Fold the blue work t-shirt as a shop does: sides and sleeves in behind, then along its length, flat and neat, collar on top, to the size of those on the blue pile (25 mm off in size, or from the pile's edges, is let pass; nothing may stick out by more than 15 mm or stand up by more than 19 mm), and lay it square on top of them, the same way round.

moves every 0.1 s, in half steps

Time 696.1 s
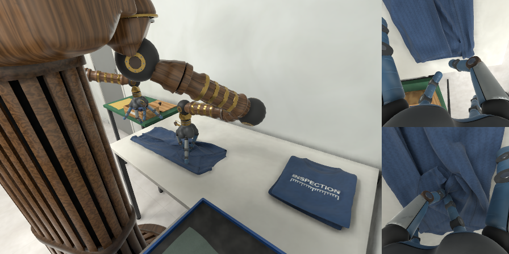C528 R482668494500600500600500491000t500488682i636500665m500506682r364500665e550578418 L399643561500600500483500402030t500525679i645500658m500475679r360500663e302543537

Ri492500505r508500505
Ri492500505r508500505
Ri492500505r508500505
Ri492500505r508500505
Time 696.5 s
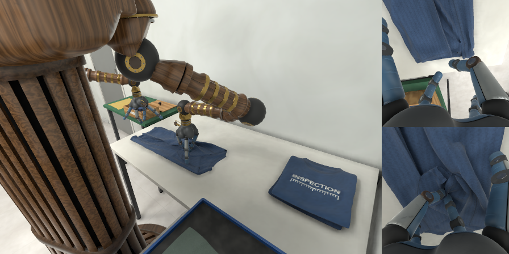C528 R482668494500600500600500491000t500488682i627500671m500506682r373500671e550578418 L399643561500600500483500402030t500525679i645500658m500475679r360500663e302543537

Ri491500504r509500504
R499500498i491500504r509500504
R499494498
R498488496499498503500
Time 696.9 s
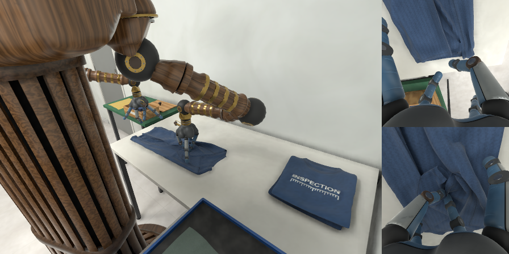C528 R482668494500600500600500491000t500488682i617500676m500506682r383500676e550578418 L399643562500600500483500402030t500525679i645500658m500475679r360500663e302543537

R498484496
R496480495501498502500
R495480493502496504500
R494480492500494504500
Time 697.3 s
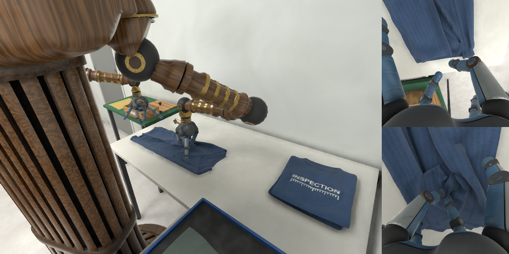C528 R481664494498600501600502494000t500488682i616500676m500506682r384500677e551577416 L399643562500600500483500402030t500525679i645500658m500475679r360500663e302543537

R494480492500494504500
R491482489500494504500
R489482483500492506500
R489482479500490506500
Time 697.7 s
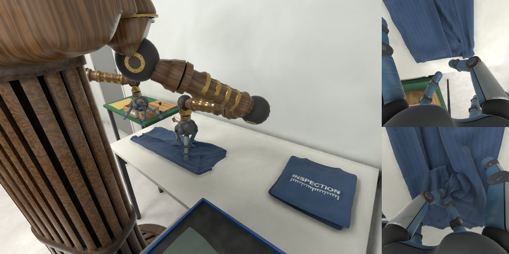C528 R479660491494600500600506499000t500488682i616500677m500506682r384500677e552575414 L399643562500600500483500402030t500525679i645500658m500475679r360500663e302543537

R488486477499488507500
R486492476499486507500e508488494
R490496476499488507500
R491498478498488510500m500461472
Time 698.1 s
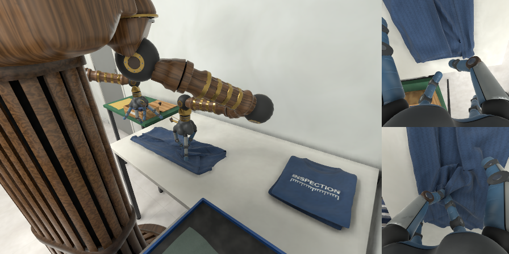C528 R477658487491600500599509507000t500489681i616500677m500506682r384500677e554573411 L399643561500600500483500402030t500525679i645500658m500475679r360500663e302543537

R492500480499488507500
R492502480498486505500
R492504482498488505500
R493504483498490505500
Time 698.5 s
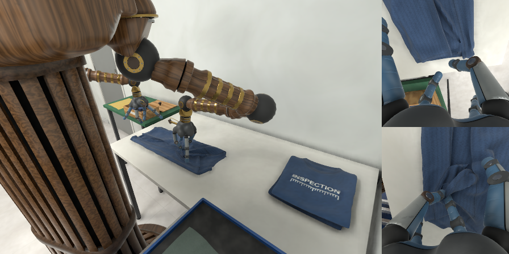C528 R475659483485599497597515518000t500490681i616500677m501506682r384500677e555572409 L399643561500600500483500402030t500525679i645500658m500475679r360500663e302543537

R494504485500492504500
R498504490500494504500
hold
hold
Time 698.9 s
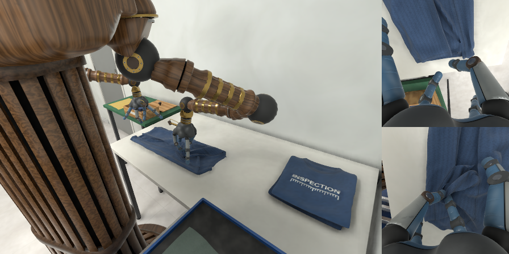C528 R474660481483598496596518522000t500490681i616500677m501506682r384500677e555571407 L399642561500600500483500402030t500525679i645500658m500475679r360500663e302543537

R497498499
hold
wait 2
R500502496501500502500
R504506494500500504500
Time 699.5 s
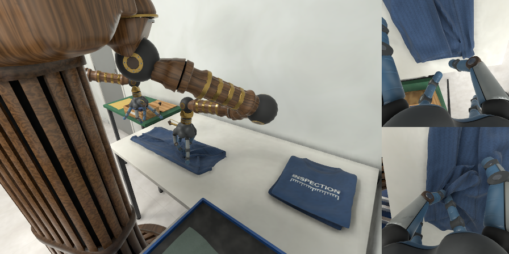C528 R474660480482598496596519522000t500490681i616500677m501506682r384500677e555572407 L399643562500600500483500402030t500525679i646500658m500475679r360500663e302543537

R506508493499500507500
R508510492498500510500
R508510492496500512500
R508510492498500512500
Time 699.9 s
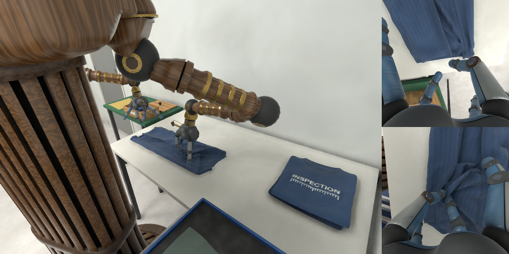C528 R476662479474596494594527522000t500490681i616500677m501506682r384500677e556572402 L399643561500600500483500402030t500525679i645500658m500475679r360500663e302543537

R506508493498500510500e502498488
R504506494499500507500e502496495
R503502497
hold
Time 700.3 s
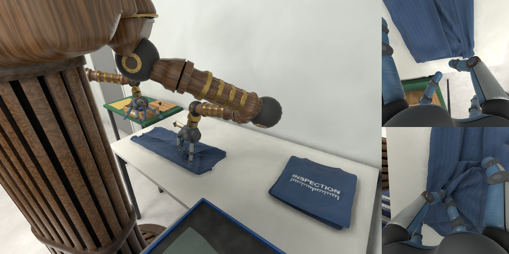C528 R477664478470595493593531522000t500490681i616500677m501506682r384500677e556571400 L399643561500600500483500402030t500525679i646500658m500475679r360500663e302543537

hold
R497500499499500503500
R497502497498500505500t500518487i508500497m499474482r492500497
R495502498t500496497i516500491m499498493r484500491
R495502498499500503500t500486499i522500487m499517499r478500487
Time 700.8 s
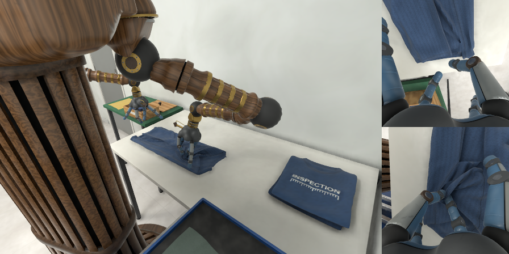C528 R476664478468594493592533521000t500489680i622500674m502506681r378500674e556572399 L399643561500600500483500402030t500525679i645500658m500475679r360500663e302543537

R495502498t500482501m498516497r480500487
R495500498t500486500i513500491m499523499r487500491
R494500496t500496500i510500493m499511500r490500492
R494500496t500501499i508500494m500505501
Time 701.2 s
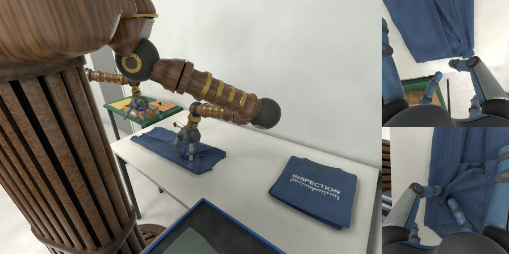C528 R475664478467594492592534521032t500473679i641500661m500525678r358500661e555573400 L399643561500600500483500402030t500525679i645500658m500475679r360500663e302543537

R495500498m500501501
R493500499t500505498i499500501m500494498r501500501
R492500497t500508496i494500505m500489495r508500506
R490498496t500507497i490500508m500490496
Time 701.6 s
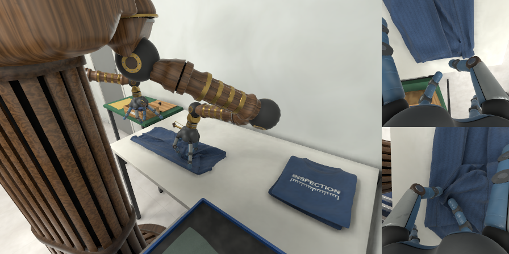C528 R474665478467594492592534521027t500477678i645500659m500524678r355500658e555573400 L399643561500600500483500402030t500525679i645500658m500475679r360500663e302543537

R487498495t500503499i490500508m500496498r508500506
R482498494t500499501m500501501r508500506
R480496493i501500499m500504502r507500505
R477496492t500498501i504500497m500504502r506500504
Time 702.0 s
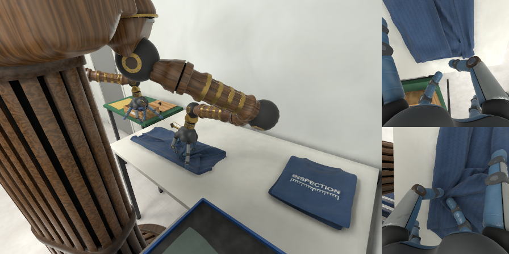C528 R471664477467594492592534521017t500481676i632500669m500517676r365500666e554574400 L399643561500600500483500402030t500525679i645500658m500475679r360500663e302543537

R478496494t500495502i509500493m500507503r488500491
R481492495t500495502i510500492r486500489
R485484495501496497500r488500491
R486478497503494492500r495500496
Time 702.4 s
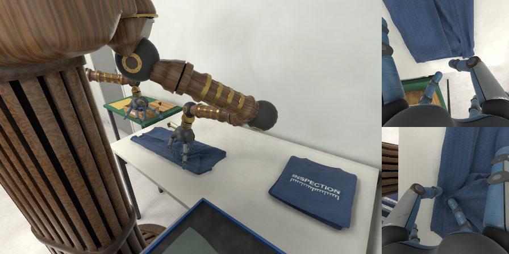C528 R467663476467594492592533522028t500476678i637500665m500524678r357500660e554575402 L399643561500600500483500402030t500525679i646500658m500475679r360500663e302543537

R488474498504492490500i505500496
R491470499504490488500
R496470500502488488500i505500496
R500472500502488490500i505500496
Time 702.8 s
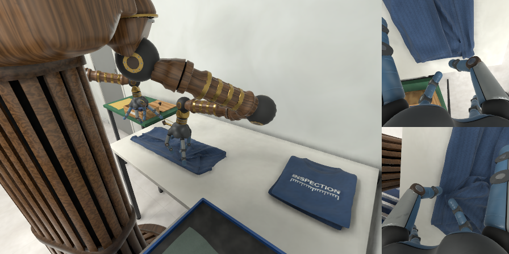C528 R465657476477597493592525530030t500475679i642500661m500525679r354500658e555572409 L399643561500600500483500402030t500525679i645500658m500475679r360500663e302543537

R505474502503488492500i504500496e507476532
R506474504503488492500e508472534
R512474508503486492500i504500497
R515474511503484492500i503500497
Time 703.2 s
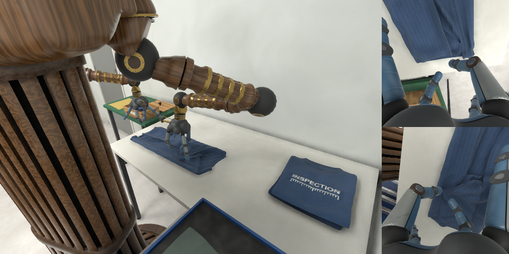C528 R468651477483598493590518539030t500475679i642500661m500525679r354500658e557566414 L399642562500600500483500402030t500525679i646500658m500475679r360500663e302543537

R518474512503484492500i504500496
R521474513503482492500i502500498
R526472515505480491500i501500499
R529472518505480491500
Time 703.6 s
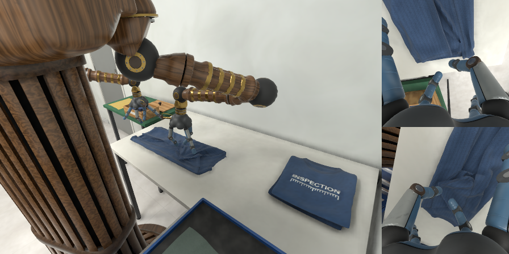C528 R473645481490599494585511552030t500475679i646500657m500525679r354500658e559559419 L399643562500600500483500402030t500525679i646500658m500475679r360500663e302543537

R534474520506480493500
R537474521504480494500
R542474522504478494500
R545474525506476493500
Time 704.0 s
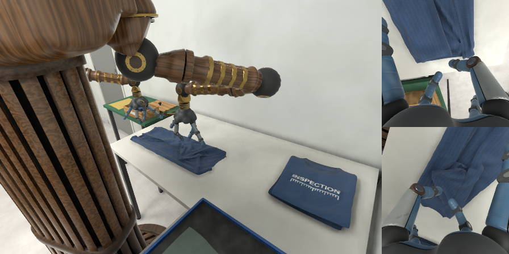C528 R480641485495600496577506564030t500475679i646500657m500525679r354500658e562550421 L399643561500600500483500402030t500525679i646500658m500475679r360500663e302543537

R548472526506476493500e514450503
R547474524506478493500e512452502
R530484516503486497500
hold
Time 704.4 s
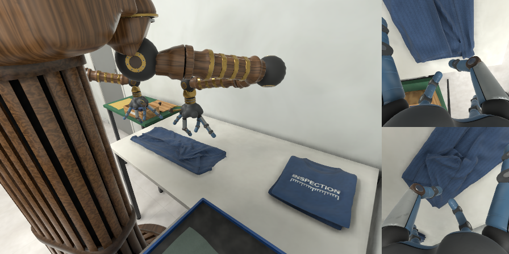C528 R491635491500600500564500576030t500475679i646500657m500525679r354500658e564541420 L399642562500600500483500402030t500525679i646500658m500475679r360500663e302543537

hold
hold
hold
R510504492502496499500t500497500m500503500
R524510486503492501500t500494500m500506500
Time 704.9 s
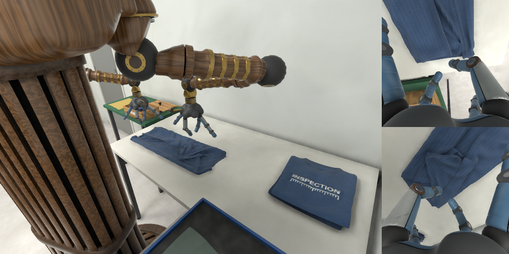C528 R492636491500600500563500577031t500475679i646500657m500525679r354500658e564541419 L399643562500600500483500402030t500525679i645500658m500475679r360500663e302543537

R534514482505490502500
R538518477505488502500
R541524479504486500500
R543530478504486500500e507492456
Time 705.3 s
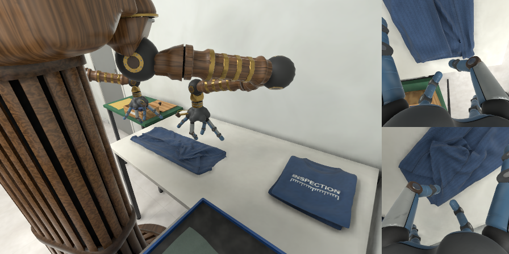C528 R500640487499600503556498583041t500470679i646500657m500530679r354500658e566541408 L399642561500600500483500402030t500525679i645500658m500475679r360500663e302543537

R543534478503486503500
R541536479503486503500
R537538480504488500500
R534542482504488500500
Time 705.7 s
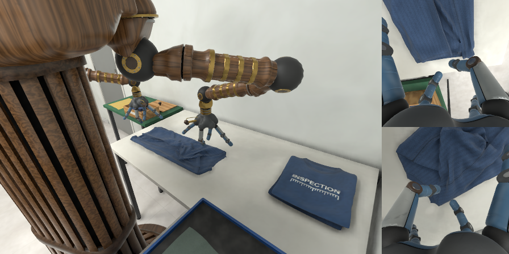C528 R508647483497600506548497588041t500469679i646500657m500531679r354500658e567540398 L399643561500600500483500402030t500525679i645500658m500475679r360500663e302543537

R528544484503488501500
R522544486500490500500e499510492
R515544489500492500500e498512501
R512542493500492500500
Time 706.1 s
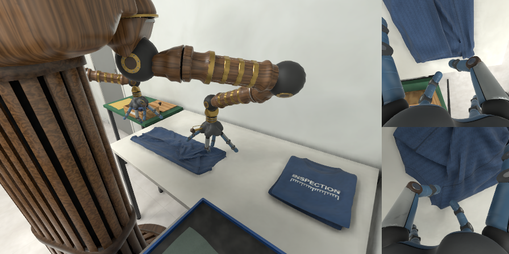C528 R515659480495600507539496592041t500469679i646500657m500531679r354500658e566543394 L399643561500600500483500402030t500525679i645500658m500475679r360500663e302543537

R508542494500494500500
R506540493502496499500
R504534494502496499500
R500526496
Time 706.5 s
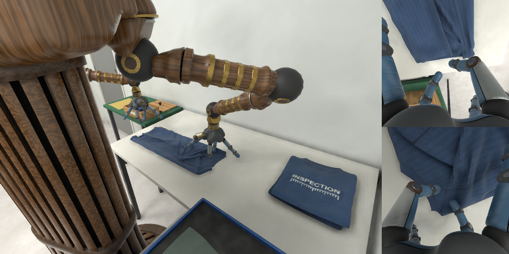C528 R517668479495600507536495593041t500469679i646500657m500531679r354500658e565547394 L399642561500600500483500402030t500525679i645500658m500475679r360500663e302543537

R502514495
R506502493
R509500490
R508500488
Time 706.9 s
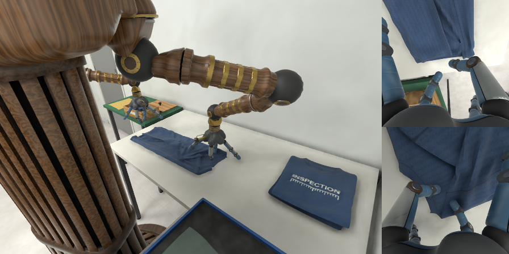C528 R518670477495600507535495593041t500470679i646500657m500530679r354500658e565548392 L399643561500600500483500402030t500525679i646500658m500475679r360500663e302543537

R510498487
R510500487
R508500488e502490504
R505498491e502492504
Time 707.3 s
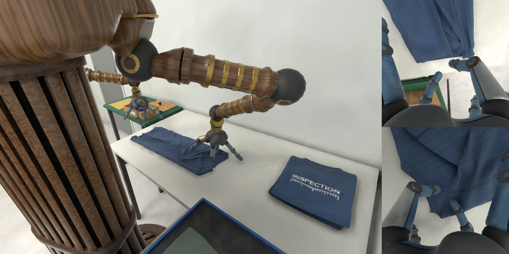C528 R520670475495600507535495593041t500470679i646500657m501530679r354500658e565546390 L399642561500600500483500402030t500525679i645500658m500475679r360500663e302543537

Rm499500501
hold
hold
R502500499499508498500t500497500m498503500
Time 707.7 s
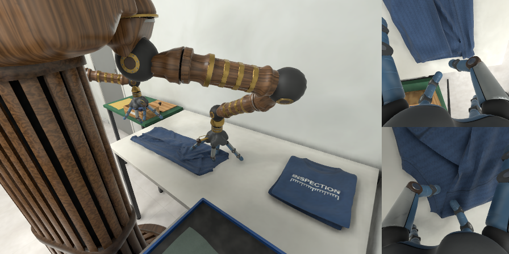C528 R521670475495600507535495593041t500470679i646500657m501530679r354500658e565546390 L399643561500600500483500402030t500525679i645500658m500475679r360500663e302543537

R504500498499516498500t500492500m498510500
R504500500500518500500m498512500
R504498500500518500500m499512500
R506498500500518500500t500497500
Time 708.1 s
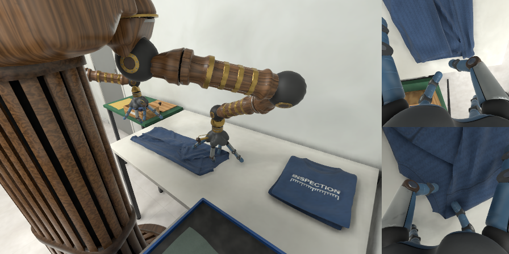C528 R522670475496600507547495588057t500462679i646500657m500539678r354500658e565549387 L399643561500600500483500402030t500525679i645500658m500475679r360500663e302543537

R506498500500518500500m499506500
R504498500500518500500t500501500m500503500
R504500500500518500500t500506498i497500502m500493498r501500501
Rt500512496i493500506m501482495r505500504
